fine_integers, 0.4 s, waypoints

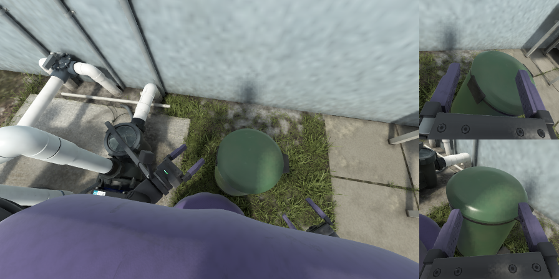R 193 -233 464, 75 64 -15, 66 -70 28, 68. L 291 81 498, 81 -57 -12, -51 -80 31, 68. Camera 178 9 943, 36 6 -93, 16 -99 0
19345,-23332,46377,-19323,-10526,-18445,6800,29080,8086,49779,19694,-2879,15707,6800

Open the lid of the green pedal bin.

19388,-23319,43174,-19257,-10527,-18536,6800,29101,8103,46623,19654,-2926,15787,6800
